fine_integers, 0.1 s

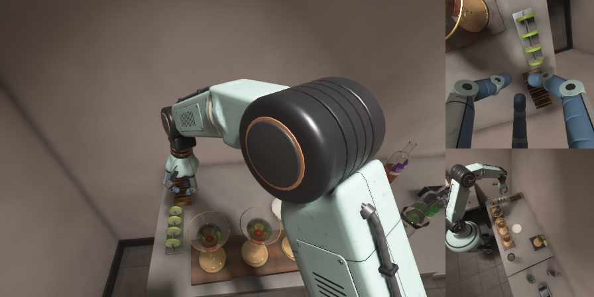R 463 297 230, -4 9 -100, 72 69 4, 27, tips 0 -21 147, 19 10 146, -19 11 147. Base. Camera 53 204 751, 75 -6 -66, -8 -100 0
46314,29683,22989,-12091,-28223,-1043,2686,0,-2142,14677,1875,1047,14635,-1856,1066,14690,0,0,0

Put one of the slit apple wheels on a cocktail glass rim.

47789,32328,18359,-10409,-29222,-762,2696,0,-2154,14678,1811,1061,14626,-1888,1074,14702,-2,4,0
